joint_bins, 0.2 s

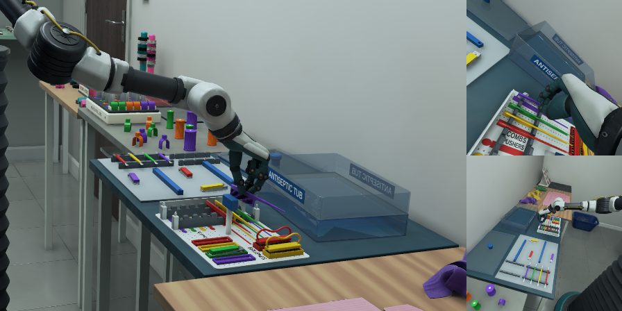R joints 1 56 65 59 -40 -1, 386 -667 64, 0 0 -100, 94 -35 0, 0, tips 14 39 124, 24 53 126, 6 55 125, -10 43 56, -22 42 51. Torso joints 448. Base. Camera -820 -1747 542, 71 66 -24, 69 -72 6

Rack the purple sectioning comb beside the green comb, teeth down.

125 125 126 125 140 134 0 128 128 128 128 128 128 128 128 128 128 128 128 128 128 128 128 128 128 128
